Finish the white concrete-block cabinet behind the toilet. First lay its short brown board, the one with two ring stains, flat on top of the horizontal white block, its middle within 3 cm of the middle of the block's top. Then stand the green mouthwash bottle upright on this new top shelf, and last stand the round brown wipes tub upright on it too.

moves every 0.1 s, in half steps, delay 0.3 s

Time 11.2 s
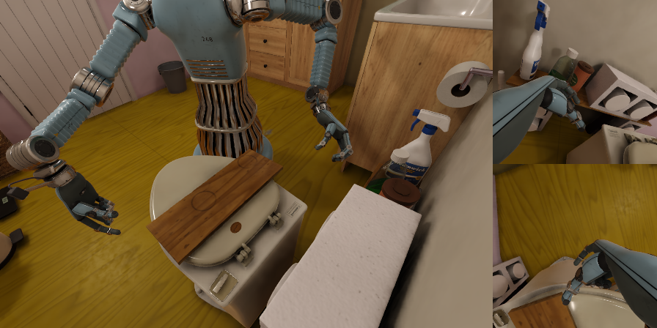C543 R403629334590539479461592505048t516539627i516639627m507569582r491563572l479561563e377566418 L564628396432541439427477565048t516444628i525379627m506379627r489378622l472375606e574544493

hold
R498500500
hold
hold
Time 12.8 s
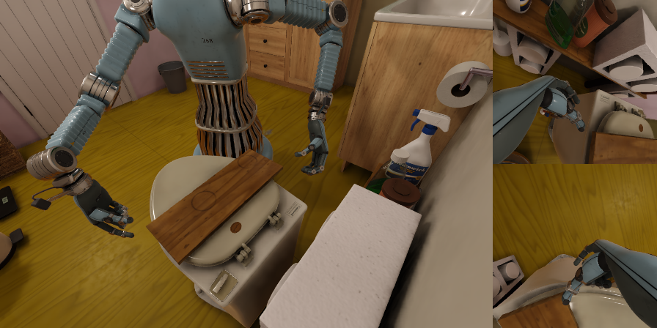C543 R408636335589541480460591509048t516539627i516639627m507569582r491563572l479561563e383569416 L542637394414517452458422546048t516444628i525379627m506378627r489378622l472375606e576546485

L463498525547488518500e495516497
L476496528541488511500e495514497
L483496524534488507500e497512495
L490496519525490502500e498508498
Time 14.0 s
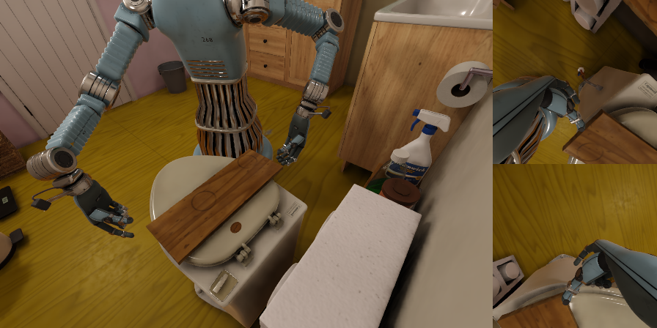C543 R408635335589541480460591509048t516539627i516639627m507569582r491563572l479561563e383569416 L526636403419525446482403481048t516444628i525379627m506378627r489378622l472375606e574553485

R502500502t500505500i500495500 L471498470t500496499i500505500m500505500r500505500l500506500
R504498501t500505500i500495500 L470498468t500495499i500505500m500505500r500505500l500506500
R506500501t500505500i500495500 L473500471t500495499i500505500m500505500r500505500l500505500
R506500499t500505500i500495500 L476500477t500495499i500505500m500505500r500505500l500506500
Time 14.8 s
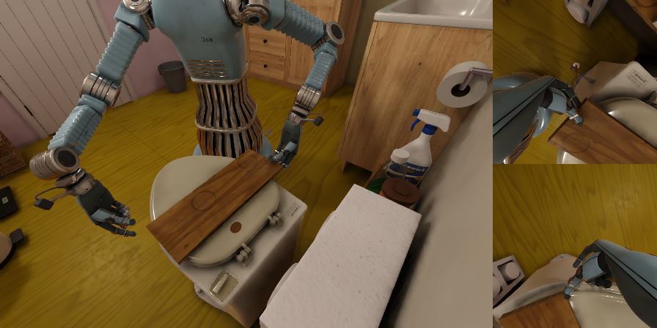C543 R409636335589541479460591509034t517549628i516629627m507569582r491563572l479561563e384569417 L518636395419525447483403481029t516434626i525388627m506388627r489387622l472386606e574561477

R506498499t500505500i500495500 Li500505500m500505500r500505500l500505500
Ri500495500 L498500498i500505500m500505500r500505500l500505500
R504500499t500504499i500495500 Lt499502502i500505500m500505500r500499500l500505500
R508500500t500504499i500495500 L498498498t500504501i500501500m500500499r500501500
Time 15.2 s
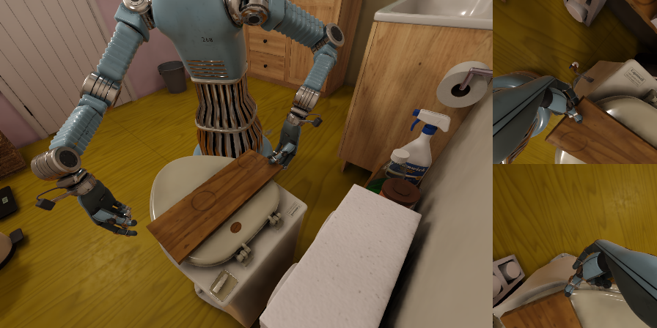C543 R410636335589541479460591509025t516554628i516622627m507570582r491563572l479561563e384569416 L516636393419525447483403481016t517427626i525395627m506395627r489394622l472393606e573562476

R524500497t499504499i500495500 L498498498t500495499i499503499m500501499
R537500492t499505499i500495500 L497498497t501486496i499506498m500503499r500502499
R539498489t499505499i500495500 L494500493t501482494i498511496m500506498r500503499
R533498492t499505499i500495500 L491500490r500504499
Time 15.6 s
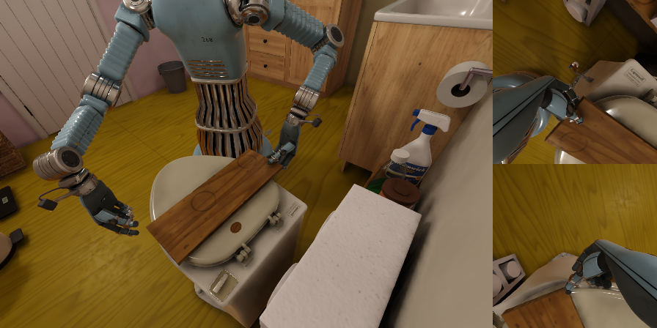C543 R411636335589541479460591509019t517558627i516617627m507570582r491563572l479561563e385569416 L516636393419525446483403481014t516429628i525399628m506398627r489394623l472398606e573562475

R520500498t499505499i500495500 L489498488i499512496m500507498l500501500
R512500499t499505499i500495500 L488498491
R506500499t499505502i500495500 L492500494i499511497
R504498499t499505500i500495500 L498500498
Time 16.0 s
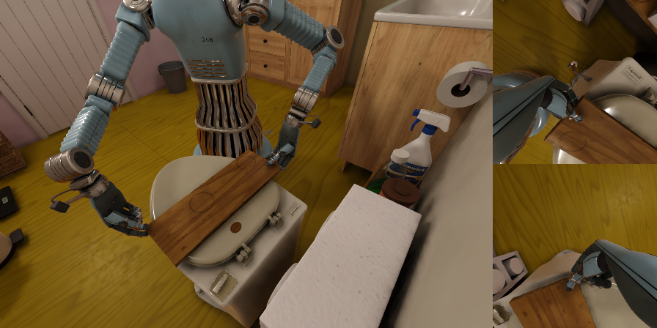C543 R420635332589541479460591509009t517564627i516610627m507570582r491563572l479561563e389569414 L515636391419525446483403481010t516425627i524399627m507397627r489395622l472399606e573564474

R504498499t499506499i500495500
Ri501495500
Rt500503499i501495500 L500498500
R500496500i500499500m499500500
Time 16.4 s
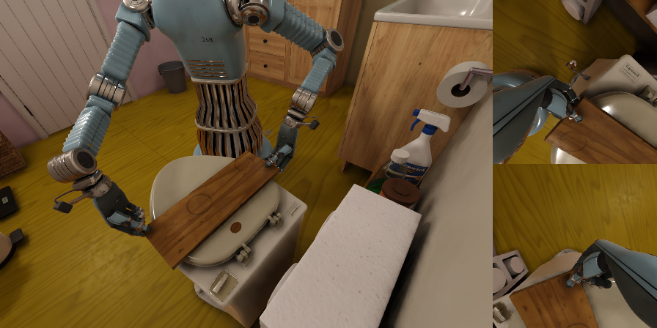C543 R421635332589541479460591509000t517570628i516606628m507569582r491563572l479561563e390569413 L513636390419524447483403481010t516425627i525399627m507398627r489396622l472400606e573565472

L500496500
R500492500 L500494500
R503484497t499501500i500495499m500500499l501500499 L503486497
R508476492t499505498i502486496m501499496r500500497l501500497 L508474492
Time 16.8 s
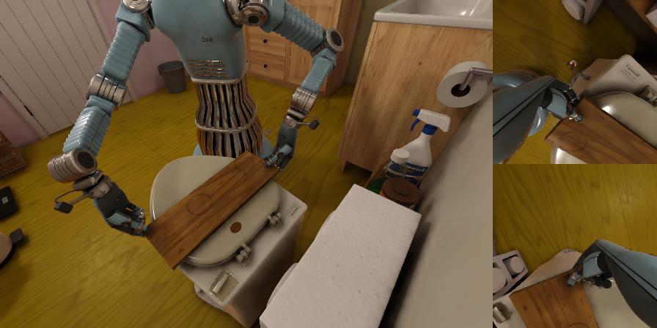C543 R421635332589541479460591509000t518572627i517605628m506569582r491563572l479561563e390569413 L513636390419525446483403481010t516425627i525399627m507398627r489395622l472400606e573565472

R519456483t499512497i503477493m501499496r500500496l501500496 L519456483
R528442479500502498500t500514495i504477492m501499496 L529442475
R537444481499510494500t500515495i505475492m501499496r500500496l501500496 L543446465499502496500
R544458486498518492500t500516491m501499496r500500496 L556456457500504492500
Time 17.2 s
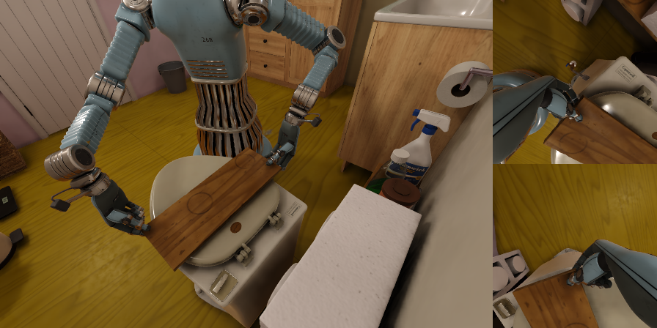C543 R423632331589541479460591509000t518575627i517603627m507569580r491563570l479561561e390568412 L515632389419525446483403481010t517425627i525399627m507398627r489397622l472400606e574563472

R546466485496524491500t500516491m500499496l501500497 L563462453500502490500
R548468487495526489500i504477493m500499496r499500496l500500497e514518509 L563464453500500490500
R548470487495526487500m500499496r499500496l500500497 L562466455500500490500
R548472485493524487500m500499496l500500497 L560468456500500490500
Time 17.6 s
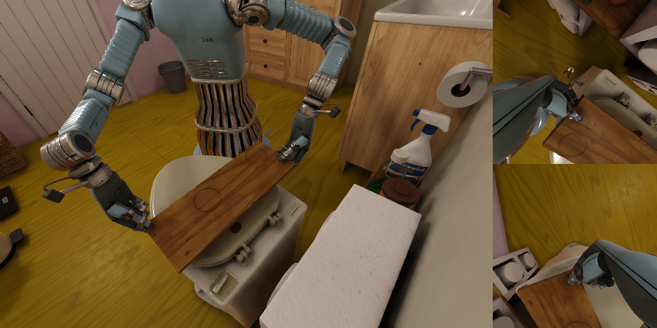C543 R431621326588537470465593512000t518576626i517601627m507569578r491563565l480561557e392565410 L525621380419528448479404480010t517425627i525398628m507398627r489398622l472400606e579556466

R546474487493522489500m500499496r500500497l500501497 L554472459500500490500
R541476489493520489500 L547474465500500490500i498513495r500503500
R523486495496512493500m500500496r500501498l500501497 L528484479
L507494494499498496500
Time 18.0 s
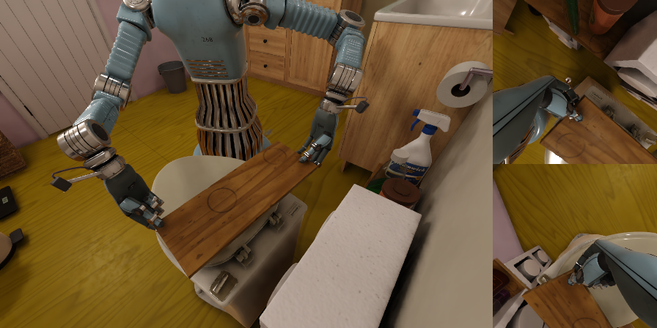C543 R442614322583527452476596513000t517575625i517601627m507569574r491562561l479562554e395568412 L539614370421533448473406480010t517425627i525398628m507398627r489397622l472400606e581550459

hold
Rm500500496r499502499
hold
hold
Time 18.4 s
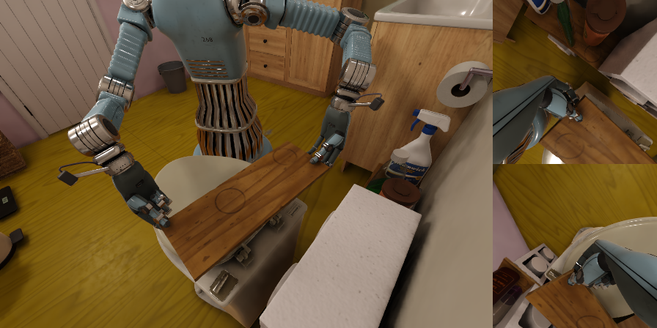C543 R446612320580523445481597513000t517575625i517600627m507569571r491563559l478563551e397570412 L544612366422536448470407481010t517425627i525398628m507398627r489397622l472400606e582547455

R500496502
Re498510500 L500496500e503496497
R500494500e495518497 Le503498497
Re490524494 Le502506498
Re488528492 Le500510500
Re488534491 Le500514500
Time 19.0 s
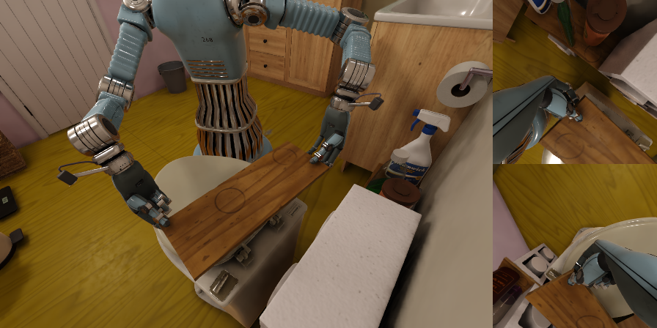C543 R446612321580523446481597513000t517575625i517600627m507570568r490564558l478563551e397571412 L544612366422536448470407481010t517425627i525398628m507398627r489397622l472400606e582547455

Re487536489 Le500516502
Re486538485 L500496500e498518500
Re486540485 Le498520500
Re488540482 Le498522500
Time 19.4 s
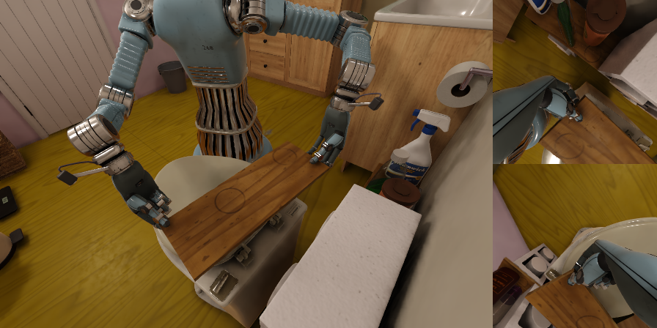C543 R446612320580524445481597513000t517575625i517600627m507570568r490564558l478563551e395577410 L544612366422536448470407481010t517425627i525398628m507398627r489397622l472400606e582550456

Re488536482 Le496522501
Re490534484 Le496522501
R500498500t503516493m500499498r500501499e493532485 Le496520499
Re495528487 L500500502e498516498
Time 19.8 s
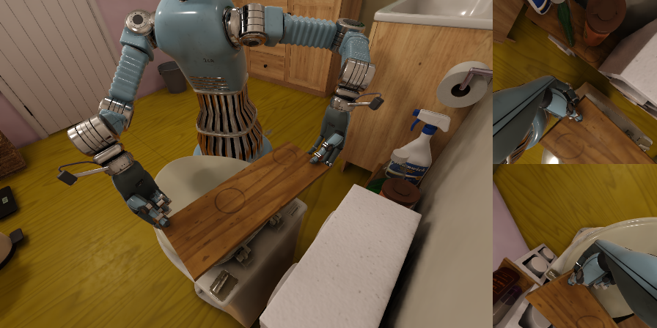C543 R446612320580524445481597513000t517575625i517600627m507570568r490564558l478563551e392586406 L544611366422536448470407480010t517425627i525398628m507398627r489397622l472400606e582555456

Re495522489 Le498512498
R500498502 L500500500
Re497510497 Le500506498
hold
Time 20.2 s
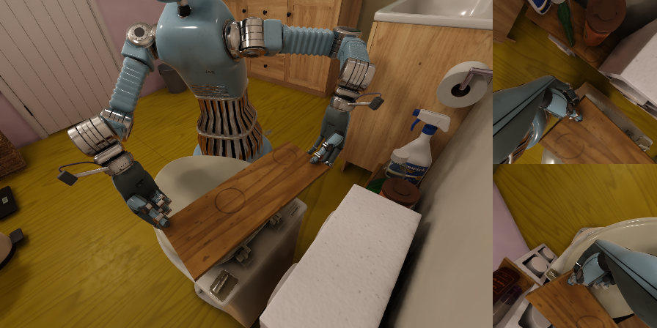C543 R446612320580524445481597513000t517575625i517600627m507570567r490565557l478563550e390592403 L544612366422536448470407480010t517425627i525398628m507398627r489397622l472400606e581560456

hold
hold
hold
R518484500497506497500 L516480498501496494500
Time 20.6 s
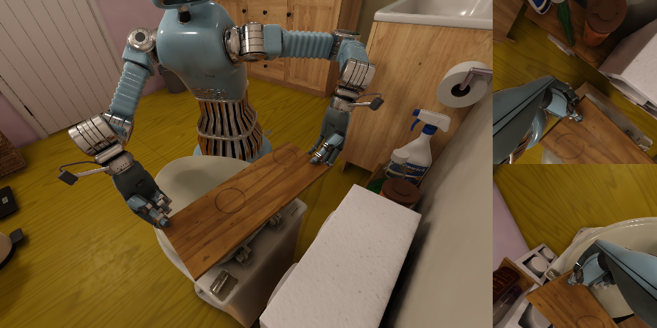C543 R446612320580524445481597513000t517575625i517600627m507569567r490565557l478563550e390595401 L544612366422536448470407481010t517425627i525398628m507398627r489397622l472400606e581561456

R538464497496510493500 L534458496502494491500
R554450494494512491500 L549446491502494489500
R564448485491516490500 L558444483501492487500t500487495i498514494
R569456470489522488500 L562454467501490485500
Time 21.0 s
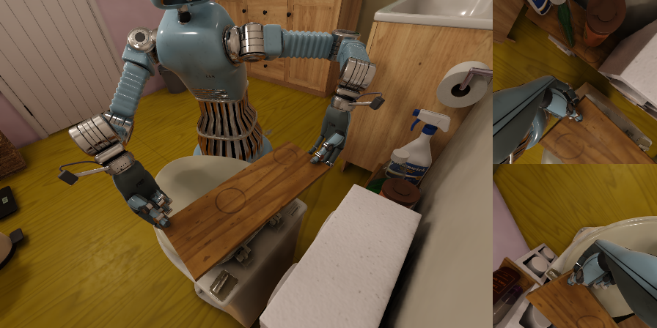C543 R448611320580522444482597513000t517575625i517600627m507569567r490565557l478563550e390595401 L545610366423537448469407480010t517425627i525398628m507398627r489397622l472400606e581561456

R572474457489524486500 L565470452498488484500
R571494445486526485500e535482484 L562486439498486482500
R568502437482528484500e520470481 L556496432500486482500
R565508434482528486500e526466480 L555500428499486480500
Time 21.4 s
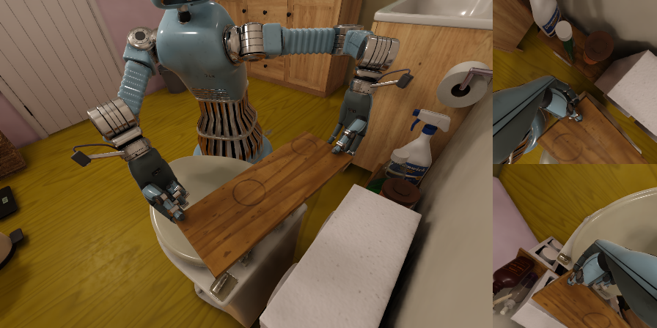C543 R461600316573513433490599509000t517575625i517600627m507569567r490565557l478563550e399592397 L558599362429543444463410478011t516425627i525397628m507398627r489397622l472400606e582555453

R565510436483526488500e540460477 L556502430498486480500
R562508439486520491500e548446477 L554504432498488484500
R557508442490512494500e559438478 L551508435499490488500
R541518456495506495500e556452485 L538518450t501488496i498516493m499508497
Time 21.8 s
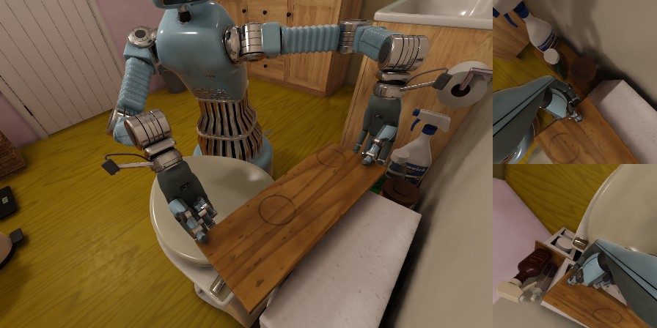C543 R475600301559498419501600498000t518575625i517600627m507569567r490565557l478563550e407585393 L572599347439549438455414476011t516425627i525397629m507397628r489396623l472399606e582550441

R526528471 L523530468
R513526487 L512528483
R504520499 L503520495
R498510502 L500510500
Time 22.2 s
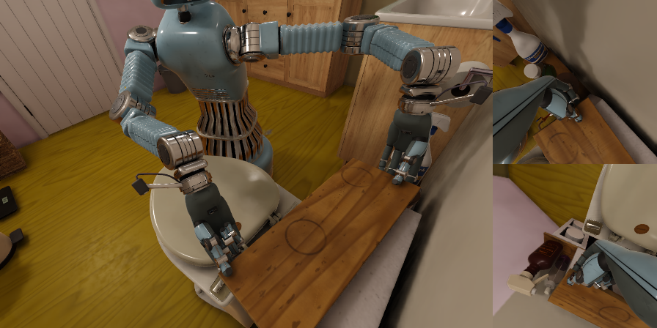C543 R487603288549490414505599491000t518575625i517600627m507569567r490565557l478563550e419573388 L583602334444552435451416475012t516425627i525396629m507397628r489396623l472398605e581547429

R500502502
R500500502
L498502498
R500500502500500500500t502513495i503485496
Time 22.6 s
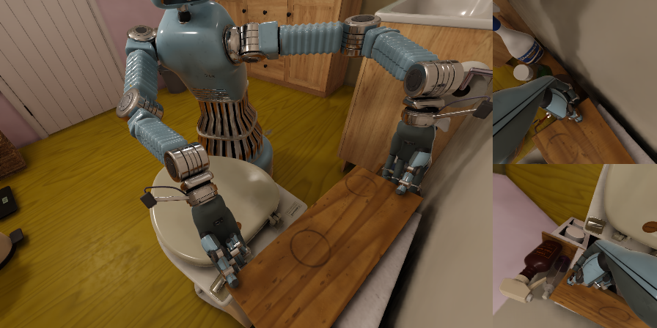C543 R488608286549489414506599491000t518575626i517600626m507569567r490565557l478563550e423573389 L585606332444552435451416475012t516426627i525396629m506398628r489397623l473400605e580547427

R498500502t501505498i501495499
R499500504t500499500i500501500
Rt499497500i498503500
R497500505t499496502i499504500 L500500498
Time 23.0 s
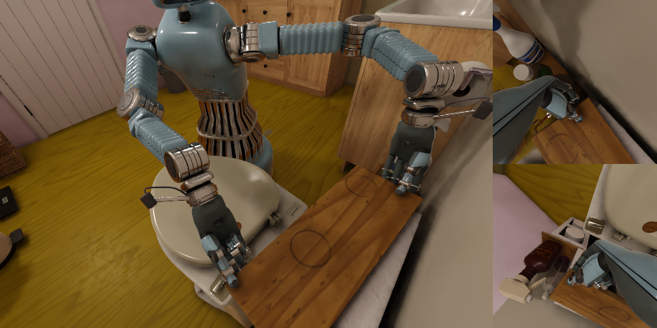C543 R488608286549490414505599491000t519574626i518600626m507569567r490565557l478563550e423573389 L585606332444552435451416475012t516426627i525396629m506398628r489398623l473400605e580547427

Rt499486501i499516500m500500507r500499506l501499505 Li498517492m500507496l499501502
R493502504t499490501i500517500r500499505l501499504
R489500513498500498500t498489500i500510500m500501508r500499510l501498508e467510499
R483496524495500497500t499499500m500501507r500500505l501500503e446512498
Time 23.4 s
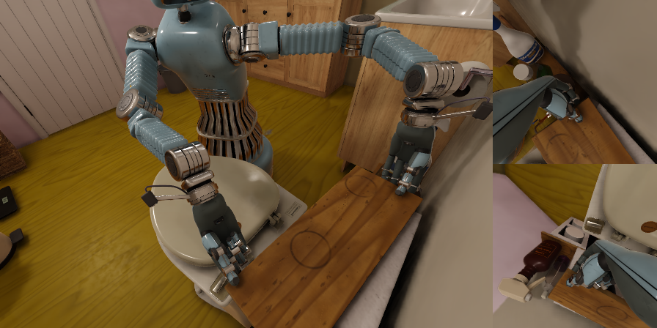C543 R488608286550489414506599491000t518570627i517604627m507569566r490565557l478563550e422574389 L585606332445552435451416475012t516426627i525396629m506398628r489398623l473400605e580547426

R484490530491500496500m500500507r500501505l502498505e440512499 Ll499499501
R490484529488500494500m500500506r500500503l502499504e445508502
R497482523486500493500t500506498e458512503
R506476515486500491500t499502499i500499501m500499501r499500502 Li498517491l501501500
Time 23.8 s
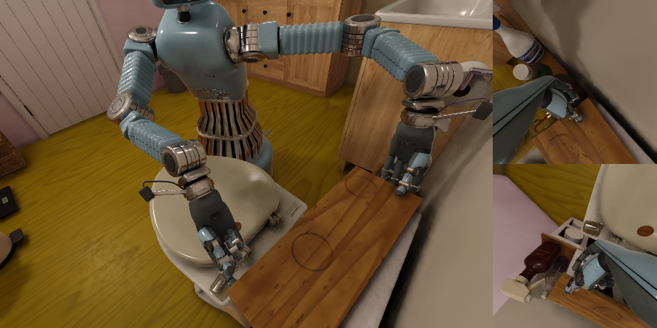C543 R486608289549487414507599489018t516559629i517617627m507569575r491563566l479561558e416576389 L585606332445552435451416475012t517426627i525396629m506398628r489398623l473401605e580547426

R512482506488498492500m500499501r500500502l500501501
R511492495493498495500r500500502l500501501
R513498485 L498500502503494495500
R513498476t499501500 L498500502503490495500
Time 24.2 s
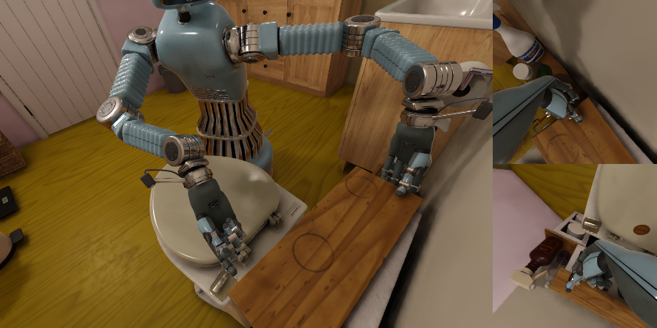C543 R486603295548475416513597478015t517562627i517616627m507570581r491563570l480560562e406578389 L585607331445552434451416475012t517426627i525396629m506398628r489398622l472400606e580547426

R514498472 L498500502501490496500
R512498471 L500500502501488496500
R514498472i499501500 L500498500503488495500
R515500474 L498498500503490495500
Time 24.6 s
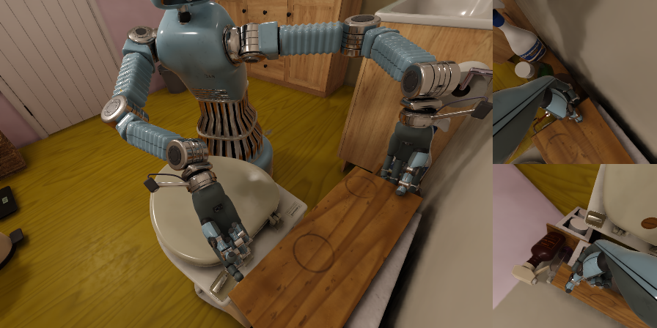C543 R489602291548473417514596477015t517561627i517616628m506570581r491563571l479560563e410578389 L585607332448552432452416473012t517426627i525396629m506398627r489398622l473400606e580547427

R512498479 L498500500501492496500
R507496486 L498500500501492496500
R505498493
R503500495 L500498500503496495500
